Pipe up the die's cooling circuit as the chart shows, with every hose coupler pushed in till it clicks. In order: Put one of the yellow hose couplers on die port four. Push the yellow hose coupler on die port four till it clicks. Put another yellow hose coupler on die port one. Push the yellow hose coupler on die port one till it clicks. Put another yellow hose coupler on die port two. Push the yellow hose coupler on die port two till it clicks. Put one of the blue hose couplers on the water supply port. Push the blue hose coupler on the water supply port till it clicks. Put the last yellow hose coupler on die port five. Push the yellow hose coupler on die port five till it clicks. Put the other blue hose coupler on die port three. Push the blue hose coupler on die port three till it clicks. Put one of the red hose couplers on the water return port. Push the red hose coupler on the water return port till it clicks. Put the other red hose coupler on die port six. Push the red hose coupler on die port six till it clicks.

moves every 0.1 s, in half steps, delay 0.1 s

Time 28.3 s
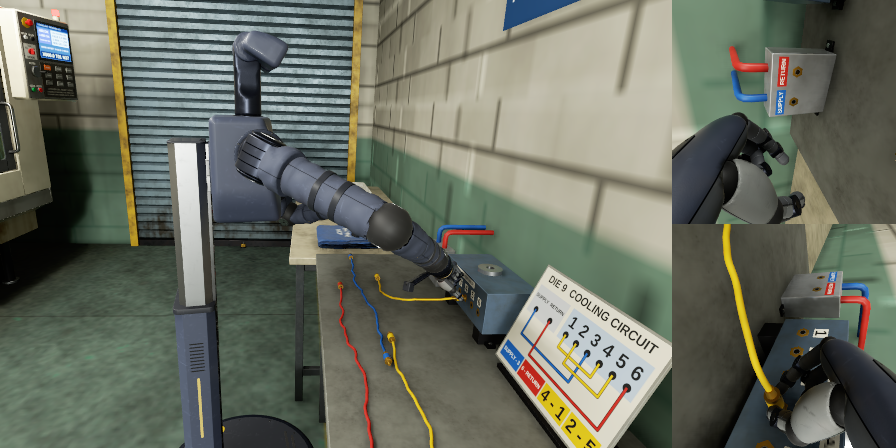C515 R600627529568573505494500600004t516534624i518560625m507545563r490543555l478542550e532553444 L551608613509570571401501512020t515477624i515429626m506456574r490460566l478461560e462595629

Ri499503500 L500526492
R500502500t500498500 L500530489500496500500
R492500500 L498532487500496500500
R472502495i500499500 L497534486497496500500
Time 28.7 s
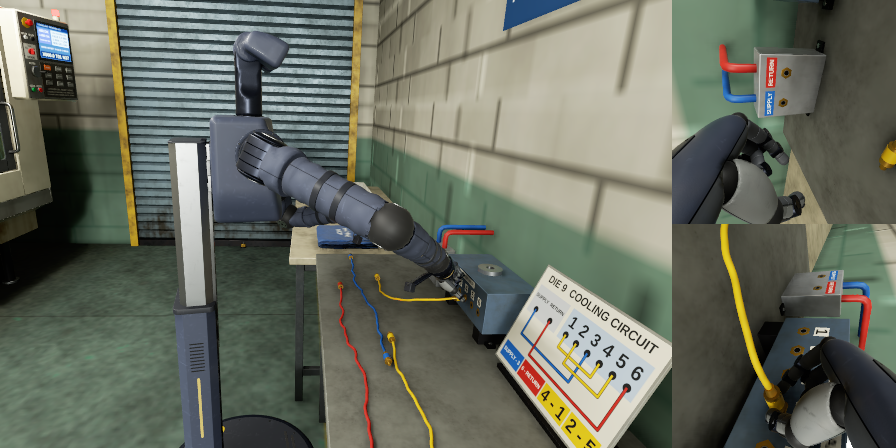C515 R600628529568573505494500600009t516530624i516563625m507545563r490543555l478542550e533553445 L550615611506570571400500508020t515477624i515429626m506456574r490460566l478461560e461597627

R456506491t499503501i499500501m499499511r500497510l501497508 L495536487497494500500
R463504493t499504501i499498501r500497511l501497509 L497538486499494499500
R483500498t499504500i499502500 L498538484499494499500
Rt500504499i500497499m500500503 L498538487499496501500
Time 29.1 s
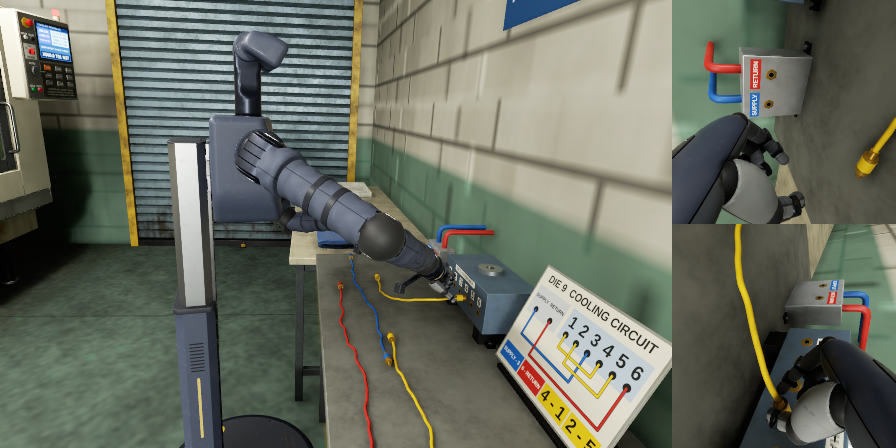C515 R593628528568573505494500600006t515532625i516563626m506544572r490540565l479539558e528557440 L550623608504571570400501504020t515477624i515429626m506456574r490460566l478461560e460599623

R504500501t501516495i502484495m500500499r500501499l500501499 L498536490499496501500
R507500501t500502500i500496500m500500501r500501500l500501500 L498532490499496499500e501504490
R507500501t500499501i500499501 L497528489499496499500
R511500500t501509497i502492497m500499500r500499500 L498526490500496500500
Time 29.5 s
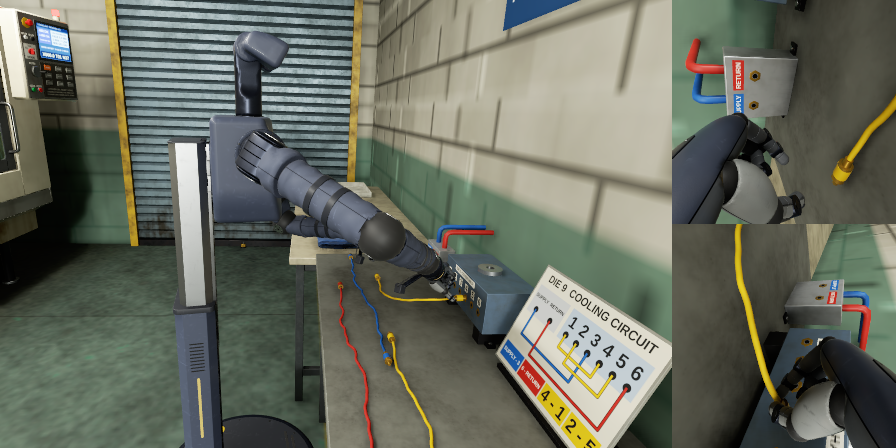C515 R594628528568573505493500600000t516538624i516557625m506544574r490541565l479539559e528556440 L549630605501572570400501501020t515477624i515429626m506456574r490460566l478461560e460600620

R517502500t503526489i505476489m500500497r500500497l500500498 L500524492499496501500
R520502499t504533483i506470483 L500522494
R524502501t503531485i505471485m500500497r500500497l501500497 L500520497499498499500
R528502502t503527487i505474487m500500497r500500497l501501498 L501520499
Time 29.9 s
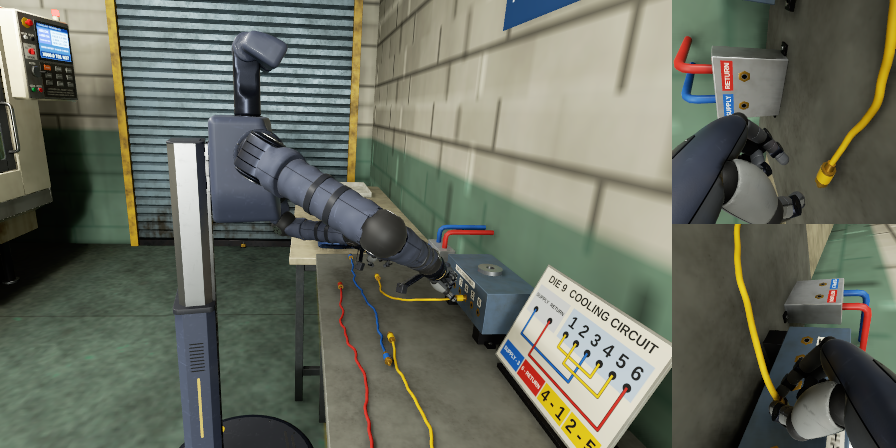C515 R595628528567574505493499600000t516539623i516557624m506544572r490541563l478540557e529555441 L548635603499572569400500499020t515477624i515429626m506456574r490460566l478461560e460601617

R533502501t502526488i504475488m500500497l501501498 L506518500
Rt502525489i504476489m500500497r500500497l500500498
Rt501524489i503477489m500500497l500500498 L507508501
Rt501523490i503477490m500500497r500501497l500500498
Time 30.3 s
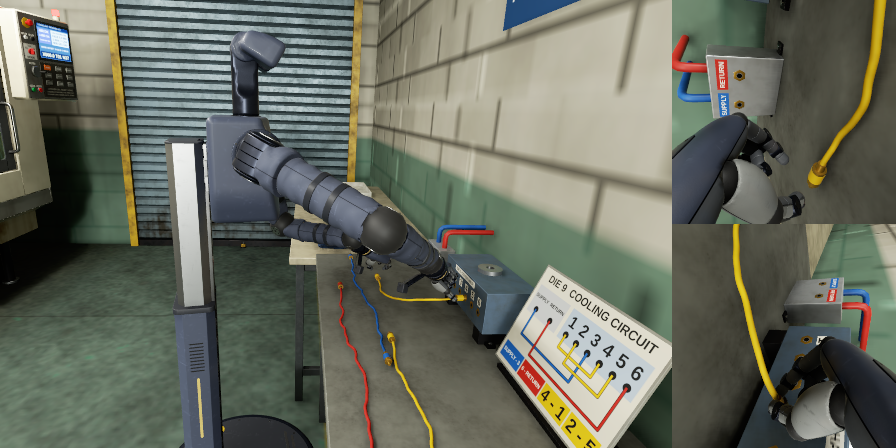C515 R595628528567574505493499600000t516539623i517557625m506544568r490540560l479540555e531554443 L548637603500572569400501498020t515477624i515429626m506456574r490460566l478461560e459602616

Ri504478490m500500497r500501497l500501498
Rt501522490m500500497l500501498
Rt501522491r500501498l500501498
Ri504479491m500501498 L509506503
Rt502524490i504477490r500501499 L511508503
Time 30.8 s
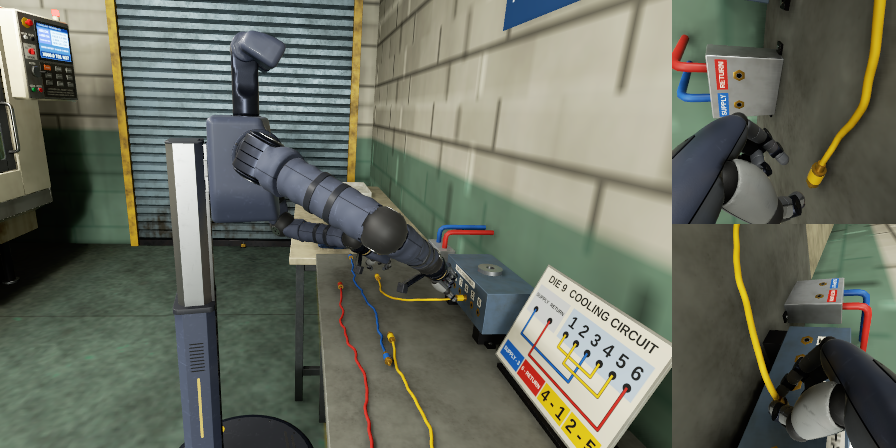C515 R595628528567574505493499600000t516539623i516557624m506544564r490541557l478541552e531554443 L548637603500572569400501498020t515477624i515429626m506456574r490460566l478461560e459602617

Ri504477489r499501499 L514508502
hold
hold
Ri502477489r500501500
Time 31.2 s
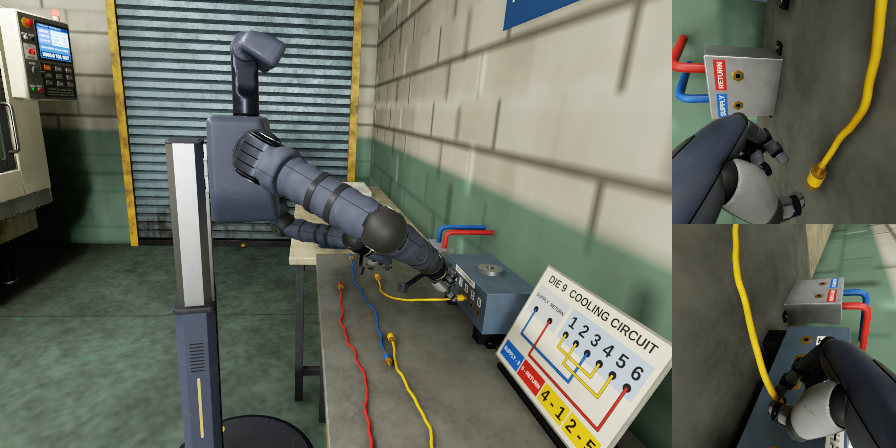C515 R595628528567574505493499600000t517539623i518557625m506545563r490542556l478542551e531554443 L548637603500572569400501498020t515477624i515429626m506456574r490460566l478461560e460602616

Rt501525489
R524504501 L509508503500498503500
R510502498 L509520508503496503500
R497500497t502523490i504478490 L509530514507494501500
R494500497500500500500t501513495i502487495m500500502r500498502l500499501 L506534514507494501500
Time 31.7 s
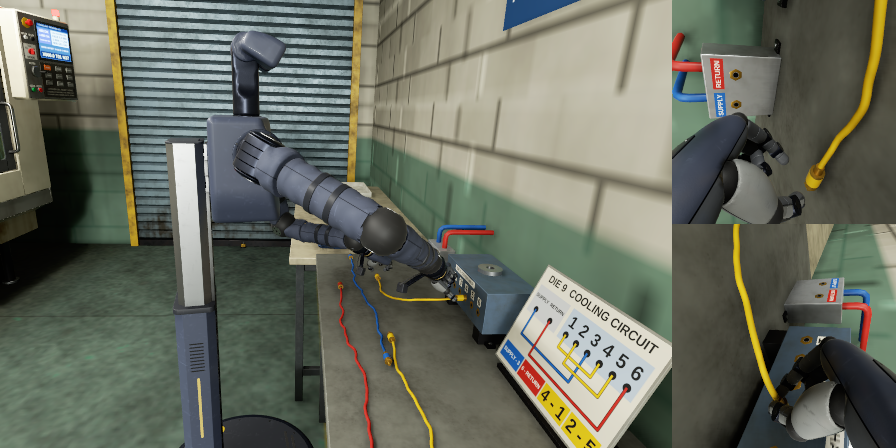C515 R595628528568574505493500600000t516539623i516557625m506545563r490543556l478542551e530555442 L549639604498572570400500497020t515477624i515429626m506456574r490460566l478461560e460602616

R494496497t500497499i500502499m500499504r500499504l501499503 L502532510t500499500i500502500
R493480499t499488501i499510501m500499510r500498509l501498508 L499528507t500491499i501510498m500500499r500500499l500500499
R487460499t499486501i499512501 L497522506t500495500i500506500m500500501r500500501l501500500
R477438498r500499505 L497510503t500496500i500505500m500500501
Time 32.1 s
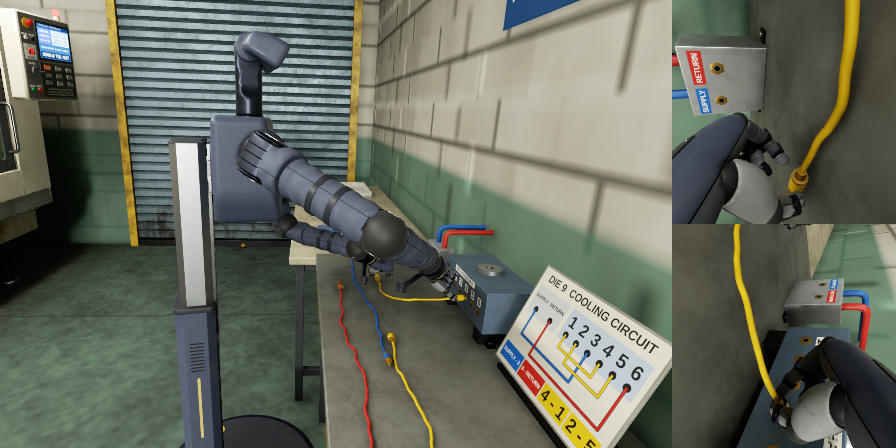C515 R594627528567574505493500600001t515536623i516560624m506544567r490541560l479540554e529555440 L550646607495569572400500494016t515475624i515432625m506456574r490460566l478461560e460602614

R467430491500502500500m500500502r500500502l500500502 Lt500498501i500502501r500500501
R455426474500506500500t500497500i500503500m500500502 Lt500497500i500505500
R449434452500512500500r500500501 Lt500496500i501505500
R458452428500518500500i500501500e450472436 Lt500495500i501506500
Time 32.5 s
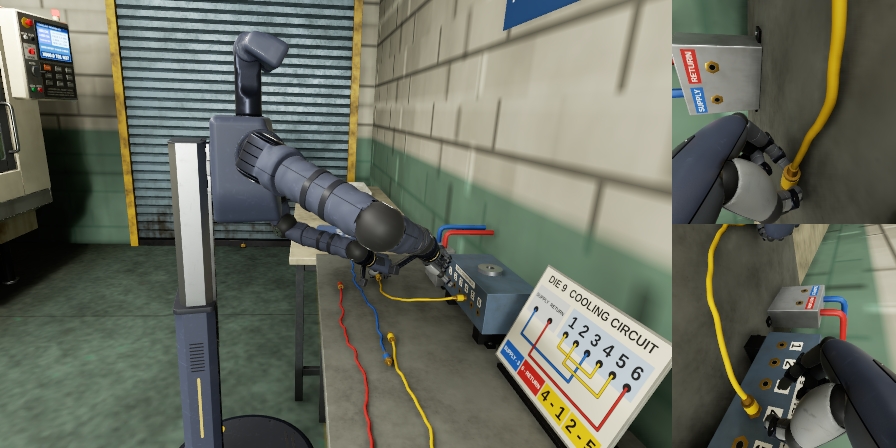C515 R587613525568573503495500600017t515524624i515570626m507544573r490541566l479539559e525549432 L550647607496570572400500494009t515471625i515438626m506456575r490460566l479461560e460602614

R474472414500522500500 Lt500497499i500504499
R486482418500522500500 Lt501486496i502515495m500500498r500500498l500499498
R491488428499520501500 Lt502476491i504524489m500500497r500500497l500500497
R493490444499514501500 Lt502480493i504519492
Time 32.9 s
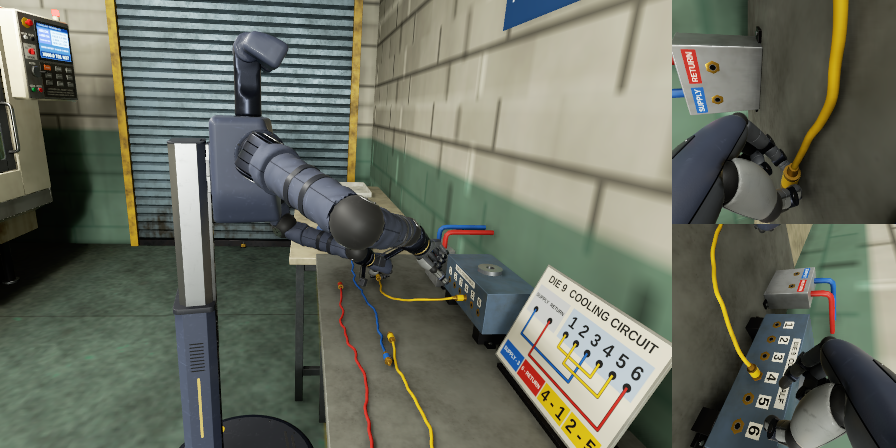C515 R580605508568573494510499599019t515523624i515571626m506544575r490541566l479539560e514544419 L549647607496570572400500494006t515469624i516441626m506456574r490460566l479461559e460602614

R493492461500510500500 Lt501487496i501512495m500500497r500500497l501500497
R497496480500506500500 L499504499500500500500t502486495i500514494m500500497r500500497
Lt503483494i501517493m500500497r500500497l501499498
Lt502488496i502512495m500500497r500500497l500500498
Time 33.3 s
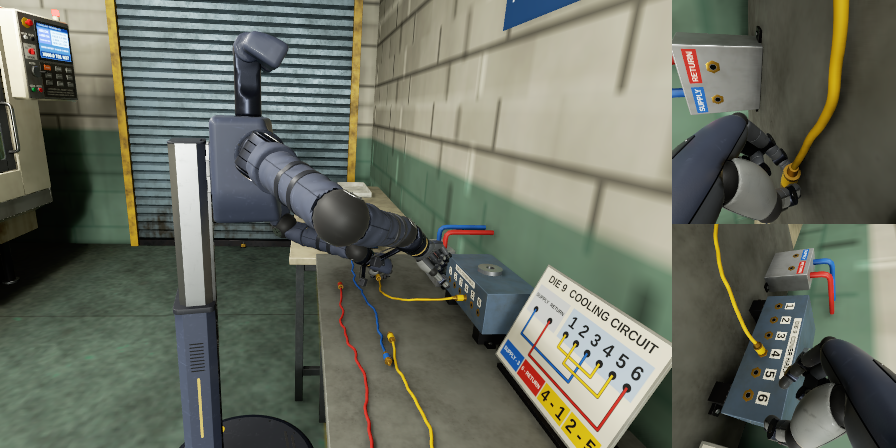C515 R579603499567574488518500598019t515523624i515571626m506544575r490541566l479539560e508541415 L549647607496569572400500494005t515468624i516441625m507456570r490460562l479461556e460602614

Li502512496m500500497r500500497l500500498
R499500501501502501500 L500494500500502500500m500500497l500500498
R494500500503508506500 L503474500500510500500m500500497r500499498l500499498
R490500499506512511500 L506456500500518500500
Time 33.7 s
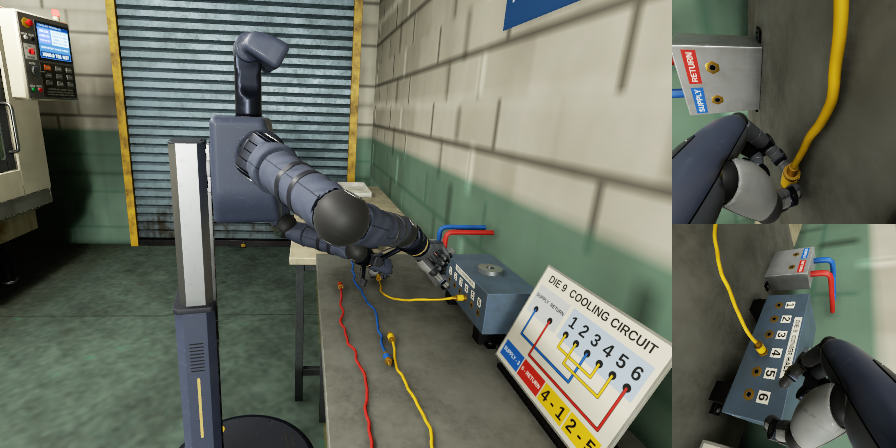C515 R579603499566574488519499598019t515523624i515571626m506544575r490541566l479539560e508541415 L550647607496569572400500495005t515468624i516441625m507456567r491460559l479460553e460602614

R486500500509518517500 L508446494499526499500m500500497r499499498e495486543
R483502500510522521500 L511444488499532499500
R482502502512524522500 L514444483497536500500m500499498r499499499l500499499
R482502499513526524500 L515446478499536501500t502487496r500498499
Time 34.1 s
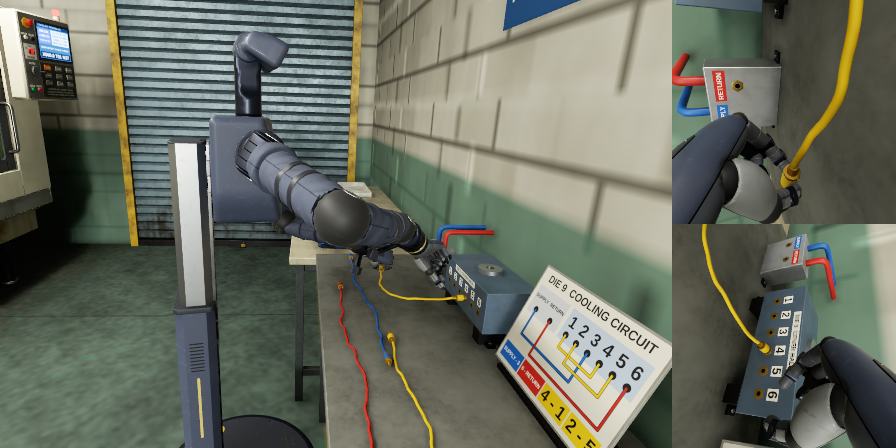C515 R576604499556582485531496595019t515523624i515571626m506544575r490541566l479539560e508541415 L552636605510570571401501513005t515468624i516441625m507456563r490459557l479460552e459600622

R482502499513526524500 L516446477500536500500
R483502498512526522500 L516446477500536500500t502488497
R482500499512526522500 L516450477499536501500
R482500499513526524500 L518458475497538500500
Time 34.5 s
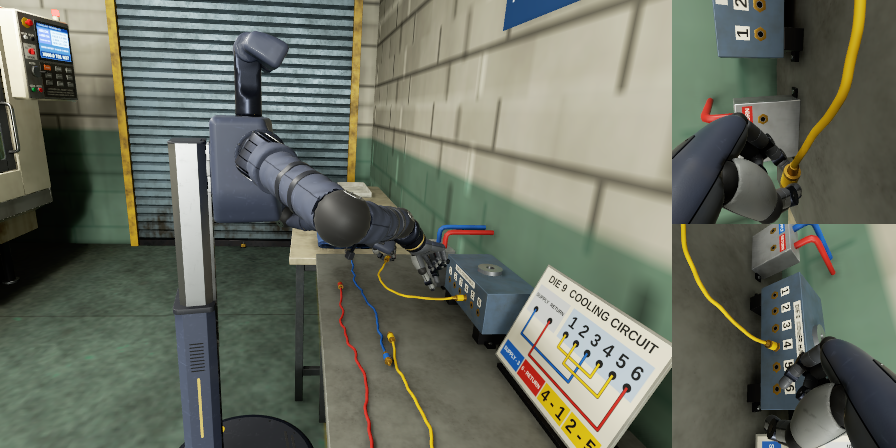C515 R572605499538591484550494587019t515523624i515571626m506544575r490541566l479539560e508541415 L556625600528570566408500539005t516468624i516441625m507455563r490458556l478459551e460596630

R482502499513524524500 L522470468497538500500t501487496i502513495
R482502496512524522500 L529482464499536501500t501485496i502514495
R482502496512526522500 L534492458499536501500t501487496i502513495
R483504495515526522500 L536500457499538501500t502484495i503516494
